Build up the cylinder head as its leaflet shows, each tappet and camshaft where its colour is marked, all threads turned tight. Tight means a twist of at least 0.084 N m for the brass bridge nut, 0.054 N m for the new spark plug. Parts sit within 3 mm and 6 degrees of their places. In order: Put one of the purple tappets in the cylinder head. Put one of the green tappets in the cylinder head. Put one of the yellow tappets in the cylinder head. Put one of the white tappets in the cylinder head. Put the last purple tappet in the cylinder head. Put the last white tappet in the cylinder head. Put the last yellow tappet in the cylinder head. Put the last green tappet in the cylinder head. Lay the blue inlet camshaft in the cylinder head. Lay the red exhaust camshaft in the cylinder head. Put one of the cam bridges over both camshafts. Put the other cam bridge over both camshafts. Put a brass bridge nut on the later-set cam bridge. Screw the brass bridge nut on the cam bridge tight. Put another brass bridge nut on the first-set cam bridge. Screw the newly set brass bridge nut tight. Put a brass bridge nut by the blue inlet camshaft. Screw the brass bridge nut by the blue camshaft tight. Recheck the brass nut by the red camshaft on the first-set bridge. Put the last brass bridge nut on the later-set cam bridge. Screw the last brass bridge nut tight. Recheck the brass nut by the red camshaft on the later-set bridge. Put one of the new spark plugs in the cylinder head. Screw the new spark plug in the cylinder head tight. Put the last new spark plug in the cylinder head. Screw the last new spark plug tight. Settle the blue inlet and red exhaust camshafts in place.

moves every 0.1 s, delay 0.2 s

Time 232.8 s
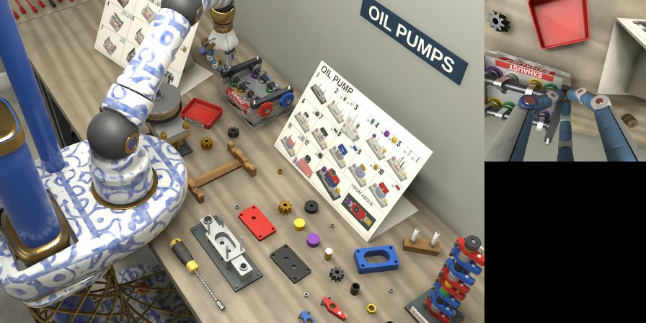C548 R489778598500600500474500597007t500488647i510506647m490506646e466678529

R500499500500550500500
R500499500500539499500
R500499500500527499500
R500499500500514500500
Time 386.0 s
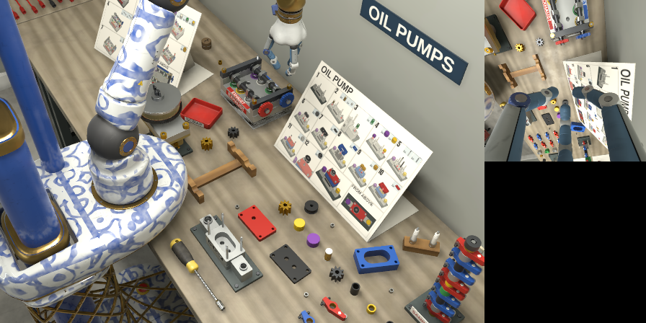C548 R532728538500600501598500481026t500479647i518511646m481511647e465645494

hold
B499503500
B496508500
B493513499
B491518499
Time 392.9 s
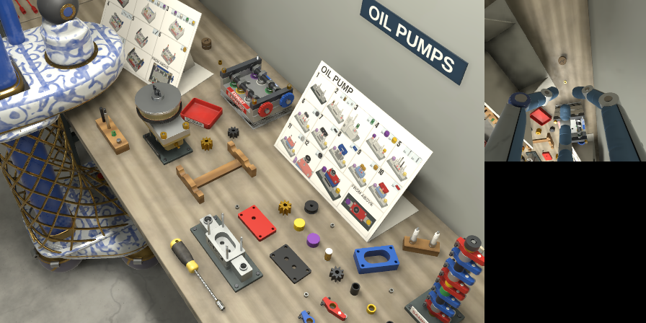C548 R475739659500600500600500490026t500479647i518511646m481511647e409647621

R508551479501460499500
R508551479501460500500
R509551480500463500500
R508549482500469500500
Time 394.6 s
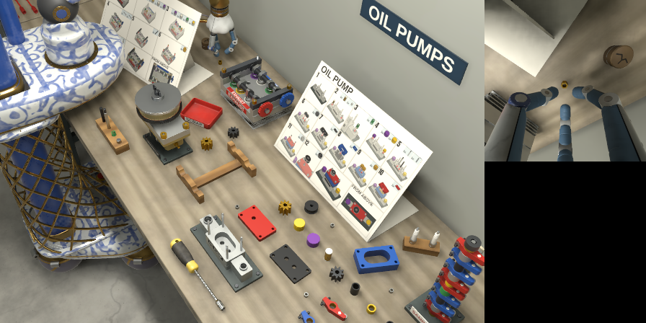C548 R483792639500600500556500583026t500479647i518511646m481511647e435667617

R499520500500499500500
R500519500
R500515500
R500510500
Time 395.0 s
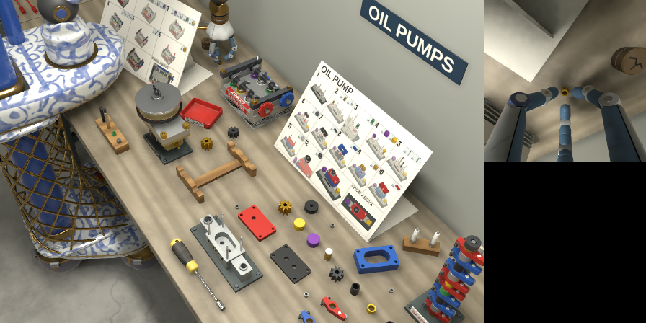C548 R483800639500600500554500584026t500479647i518511646m481511647e438671618

R500505500
R499502499
hold
hold
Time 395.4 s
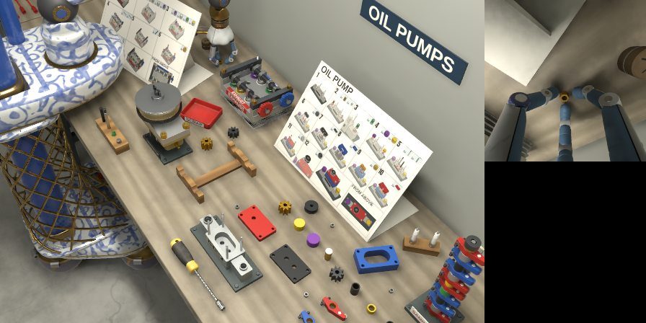C548 R483803639500600500554500584026t500479646i518511646m482511646e440674619

hold
R499502500i500499501
Rm500500501
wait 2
R498501499t500502500i498498500m502499500
R498500499t500505500i495497500m505498500
Rm505497500
Rt500505500i495497500m505497500
Rt500505500i495497500m505497500
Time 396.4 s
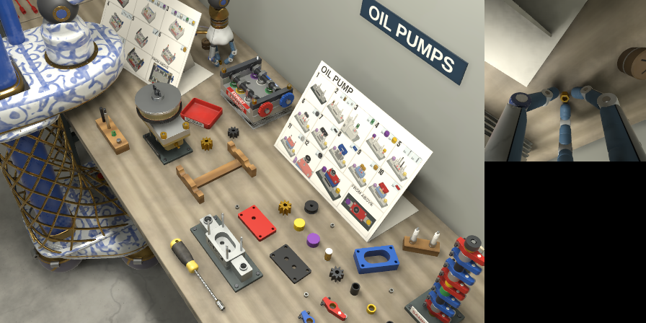C548 R483803639500600500554500584022t500481646i516509647m483510647e439674618

Rt500505500i495497500m505497500
Rt500505500i495497500m505497500
R500500500t500502499i496498498m503498498
Rt500507496i490495494m510494494
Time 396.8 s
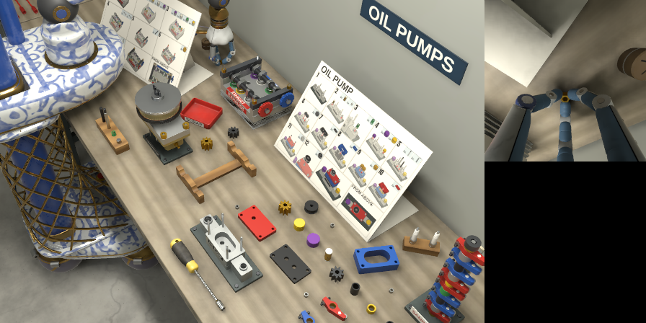C548 R483803639500600500554500584011t500487647i512506647m488507647e439674618

Rt500511493i484491489m515491489
Rt500513493i484491489m517491489
Rm516491490
R500499500
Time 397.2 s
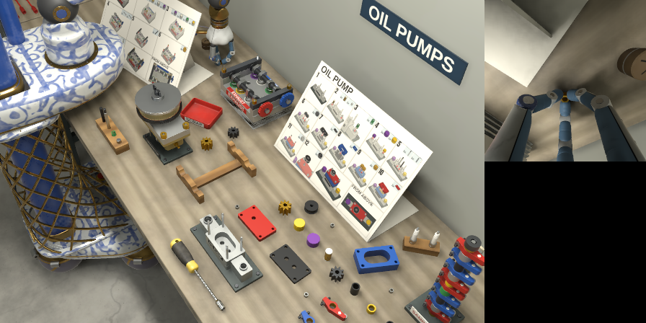C548 R483803639500600500554500584008t500488646i510506647m489506647e439674618

R500493500
R501486501500498500500
R509479503500493500500
R520474506500486500500
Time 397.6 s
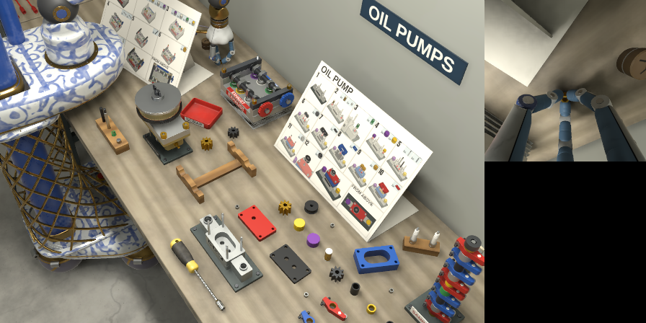C548 R483802639500600500554500584007t500488646i510505646m490506646e439673618

R528473506500474500500
R531474504500463500500
R530476500500457500500
R528478497501455500500
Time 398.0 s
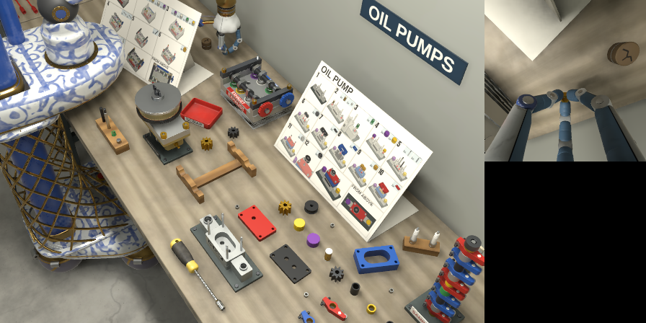C548 R490791641500600500533500594007t500488646i510505646m490506646e439671615

R526480493501454500500
R524480490500453500500
R522481486500453499500
R520482482500453500500
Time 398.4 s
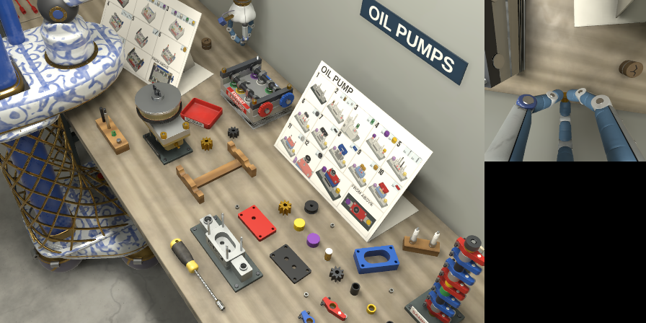C548 R503781640500600500466500594007t500488646i510505646m490506646e443674607

R518482476500454500500
R515483472500456500500
R511486469500463500500
R508490468500471500500
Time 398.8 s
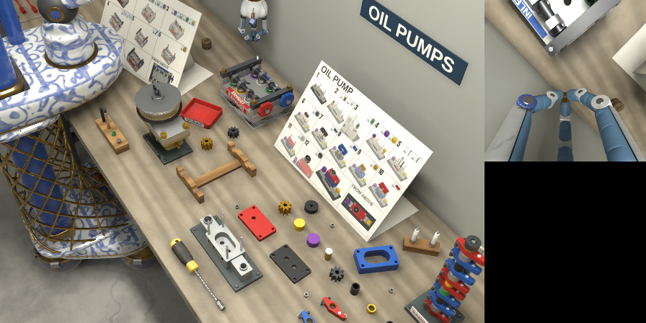C548 R512773632500600500413500549007t500488646i510505646m490506646e446676598

R504497473500481500500
R501503481500491500500
R500504489500497500500
R500504496
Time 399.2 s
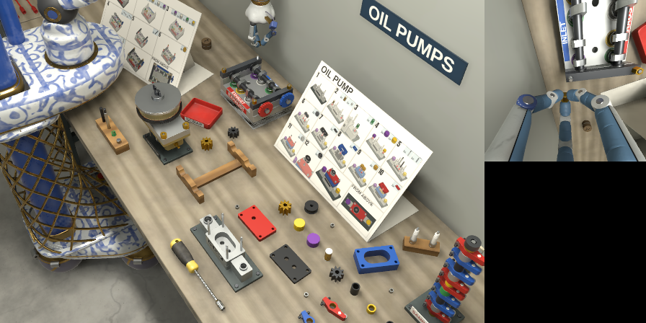C548 R516769618500600500400500506007t500488646i510505646m490506646e446676588

R500503499
hold
hold
hold
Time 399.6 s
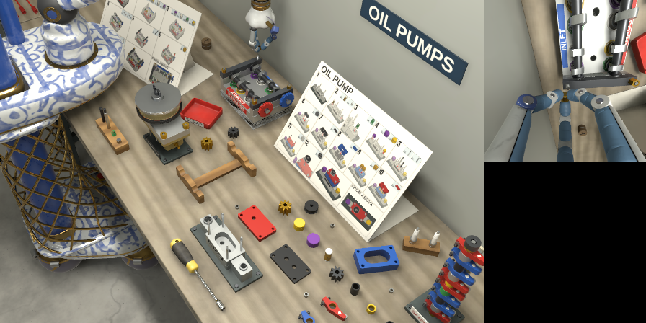C548 R516770616500600500400500503007t500488646i510505646m490506646e447676586

hold
R499501500500497500500
R499503499500493500500
R499505498500490500500
R498507498500487500500
